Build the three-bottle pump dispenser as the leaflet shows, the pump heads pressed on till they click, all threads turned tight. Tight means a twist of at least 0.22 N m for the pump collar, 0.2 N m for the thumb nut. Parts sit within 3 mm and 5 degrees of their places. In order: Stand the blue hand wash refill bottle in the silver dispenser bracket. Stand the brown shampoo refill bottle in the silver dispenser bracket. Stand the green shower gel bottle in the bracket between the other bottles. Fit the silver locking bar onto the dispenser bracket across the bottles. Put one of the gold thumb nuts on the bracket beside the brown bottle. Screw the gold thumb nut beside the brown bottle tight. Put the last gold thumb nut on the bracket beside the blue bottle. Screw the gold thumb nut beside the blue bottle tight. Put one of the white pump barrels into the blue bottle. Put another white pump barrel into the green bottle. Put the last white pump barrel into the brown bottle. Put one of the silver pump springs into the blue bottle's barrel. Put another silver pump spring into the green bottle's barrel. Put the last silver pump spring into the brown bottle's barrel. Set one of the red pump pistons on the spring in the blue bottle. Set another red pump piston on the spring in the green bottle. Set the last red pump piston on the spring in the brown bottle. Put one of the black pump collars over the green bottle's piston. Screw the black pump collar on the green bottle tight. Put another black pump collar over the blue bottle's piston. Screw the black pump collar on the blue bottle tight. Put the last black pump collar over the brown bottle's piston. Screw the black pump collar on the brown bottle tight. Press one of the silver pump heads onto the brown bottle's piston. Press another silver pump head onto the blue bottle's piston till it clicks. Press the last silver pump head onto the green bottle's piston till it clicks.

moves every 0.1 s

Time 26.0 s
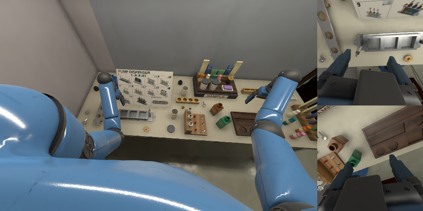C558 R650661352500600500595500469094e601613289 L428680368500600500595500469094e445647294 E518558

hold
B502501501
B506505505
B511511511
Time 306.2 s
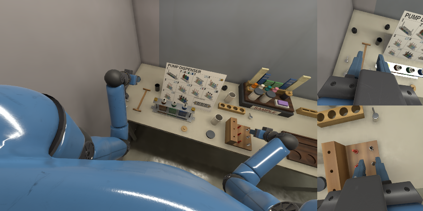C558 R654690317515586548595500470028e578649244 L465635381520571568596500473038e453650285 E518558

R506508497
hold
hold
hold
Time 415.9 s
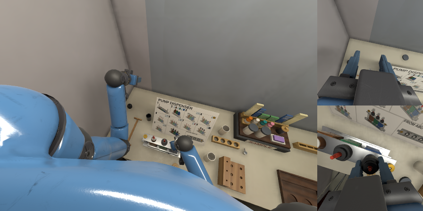C558 R528702300496598521598500521041e561652214 L466635381519571568596500473051e453650285 E518558

R500511499
R500506499
hold
hold
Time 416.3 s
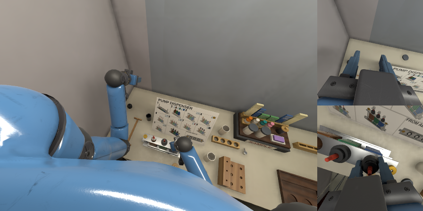C558 R528705300496598522598500521041e562652214 L466635381519571568596500473051e453650285 E518558

hold
R500500500
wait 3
R500500500500500500510
hold
hold
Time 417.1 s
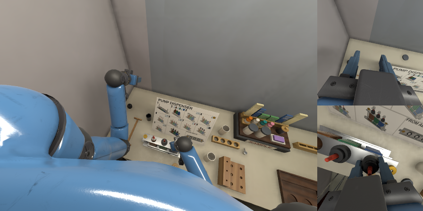C558 R528705300496598521598500521048e561652214 L466635381519571568596500473051e453650285 E518558

hold
R500500500496500499500
R501501499485500497500
R501501500480500496485
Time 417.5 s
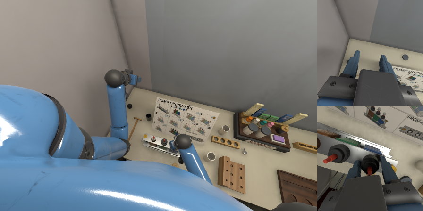C558 R528705300498599511598500521051e559653220 L466635381519571568596500473051e453650285 E518558

R500500501487500497500
hold
hold
hold
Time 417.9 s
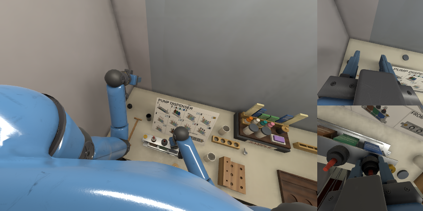C558 R528705299500600500598500521041e557653225 L466635381519571568596500473051e453650284 E518558

hold
hold
R500500500500500500493
hold
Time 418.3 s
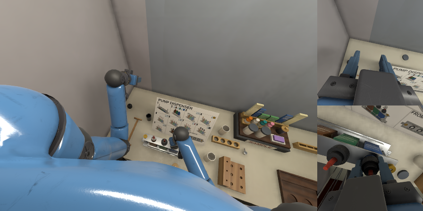C558 R528705300500600500598500521041e557653225 L466635381519571568596500473051e453650285 E518558

hold
R501500499500500500504
R501500499500508500500
R500500499500527500500
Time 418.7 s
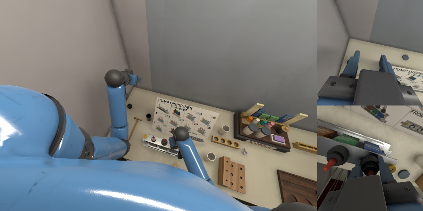C558 R528705300500600500599500517041e557653225 L466635381519571568596500473051e453650285 E518558

R500500500500544500500
R500500500500550500500
R500500500500550500500
R499500500500550500500
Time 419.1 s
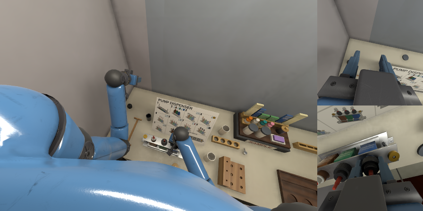C558 R528706300500600500586500448041e556653225 L466635381519571568596500473051e453650285 E518558

R499500500500550500500
R499500501501551500500
R499500501501551501500
R500500501501550501500
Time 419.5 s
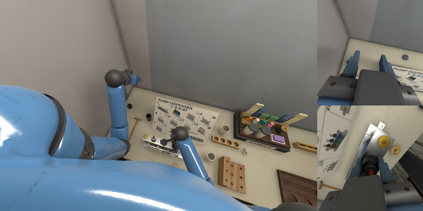C558 R528706300500600500526499403041e556653226 L466635381519571568596500473051e453650285 E518558

R500500501501551500500
R500500501501551500500
R500500502501550500500
R500500502501550500500
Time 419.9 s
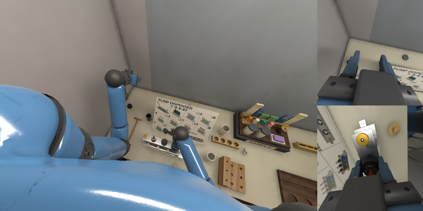C558 R528706300500600499451499413041e556653226 L466635381519571568596500473051e453650285 E518558

R500500502501544499510
R500500502501527499509
R501500502501512500500
hold
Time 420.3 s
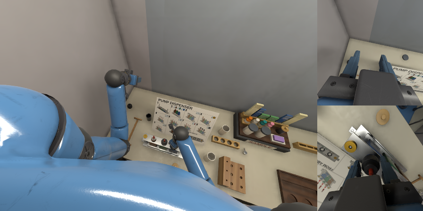C558 R528706300500600500418500442051e556653226 L466635381519571568596500473051e453650285 E518558

hold
R500500500
hold
hold
